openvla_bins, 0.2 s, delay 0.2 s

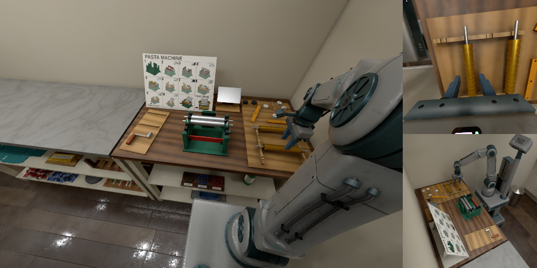R 366 35 579, 0 66 75, 13 -75 65, 44. Base. Camera 538, 0 -66 -75

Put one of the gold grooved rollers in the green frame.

128 136 137 128 128 128 103 128 128 128
